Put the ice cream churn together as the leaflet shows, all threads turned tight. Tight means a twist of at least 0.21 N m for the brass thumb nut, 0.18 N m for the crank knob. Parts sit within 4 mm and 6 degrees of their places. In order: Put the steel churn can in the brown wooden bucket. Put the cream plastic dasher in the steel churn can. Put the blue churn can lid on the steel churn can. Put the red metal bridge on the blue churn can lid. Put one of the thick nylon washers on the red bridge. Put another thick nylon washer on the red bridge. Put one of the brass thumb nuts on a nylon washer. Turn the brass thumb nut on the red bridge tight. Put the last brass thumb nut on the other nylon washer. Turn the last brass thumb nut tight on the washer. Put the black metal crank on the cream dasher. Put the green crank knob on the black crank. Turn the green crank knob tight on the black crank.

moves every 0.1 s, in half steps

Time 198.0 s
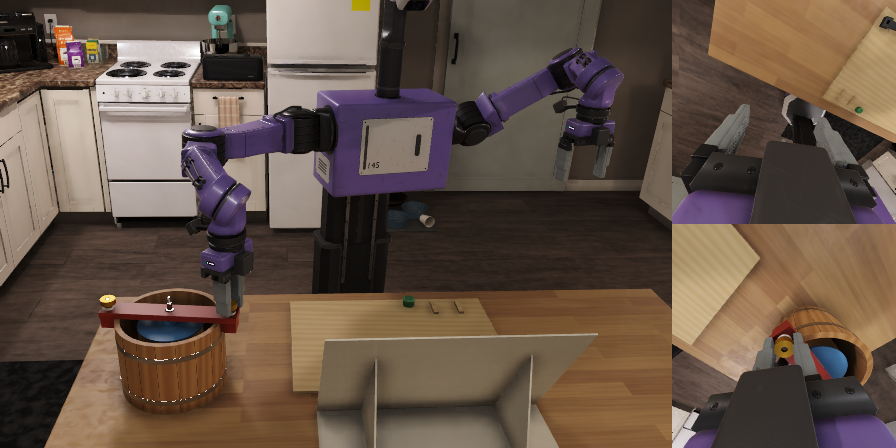C525 R455662501500600500444500417027e422615578 L640622586500600500406500466094e644574665

R499504494503646500500
R499504494503634500500
R499504494501608498500
R499504494501574498500
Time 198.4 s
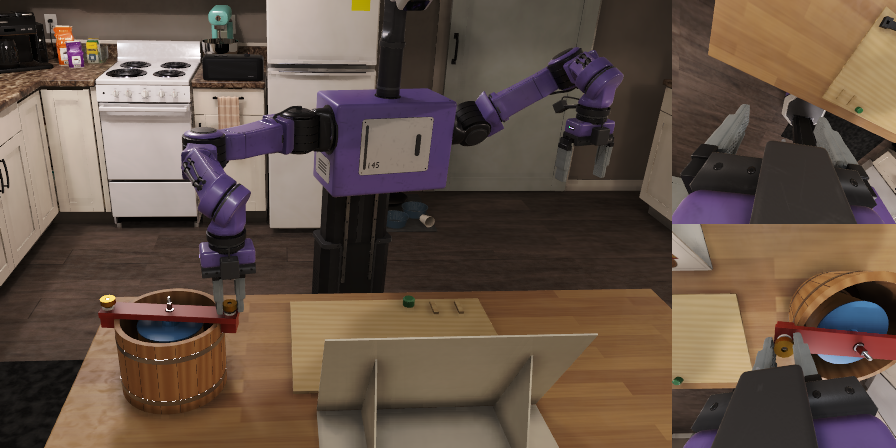C525 R455662501500600501402500481027e422616578 L640622586500600500406500466094e644574665

hold
R499504494501516498500
hold
hold
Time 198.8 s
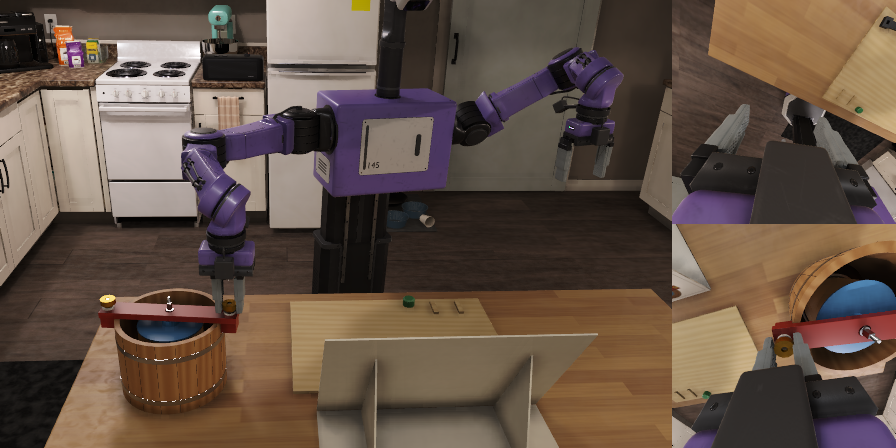C525 R455662501500600501400500499027e422616578 L640622586500600500406500466094e644574665

hold
R499504494501500498510
R499504494501500498508
hold
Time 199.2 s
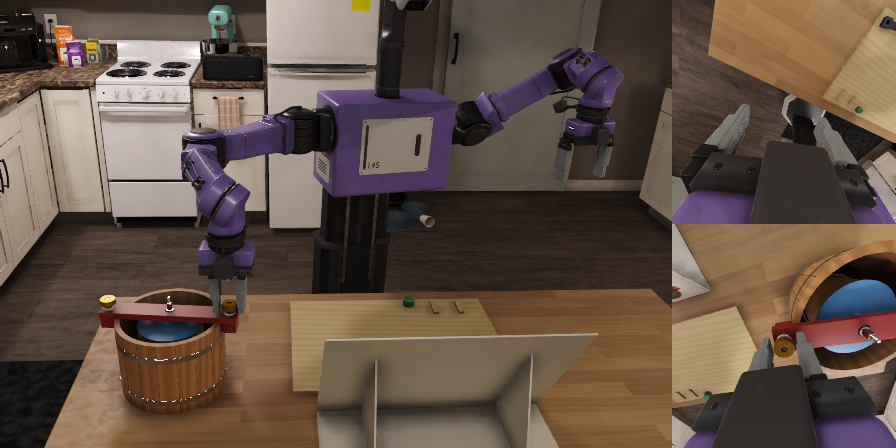C525 R455662501500600501400500499035e422616578 L640622586500600500406500466094e644574665

hold
R501506496500490500500
R501506496500450500500
R500504497500404500500e505492494
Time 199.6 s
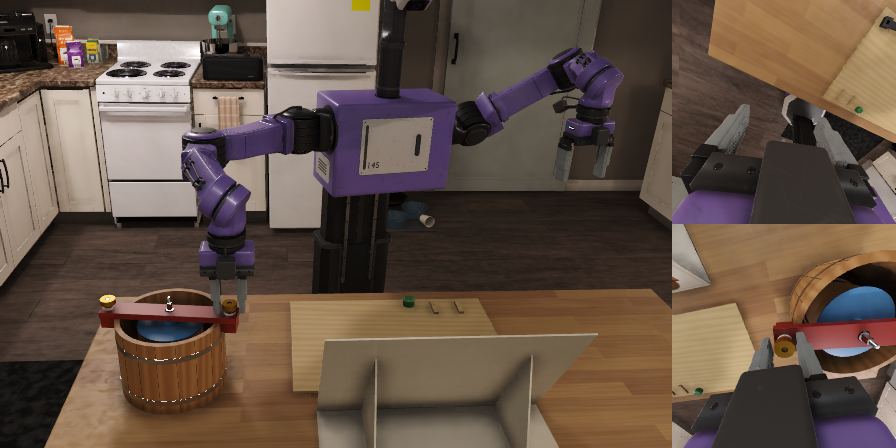C525 R455662501500600500401500484035e422616578 L640622586500600500406500466094e644574665

R498504496501370498500
R499504494501358498500
R499504494500354497500
R499504494500352497500
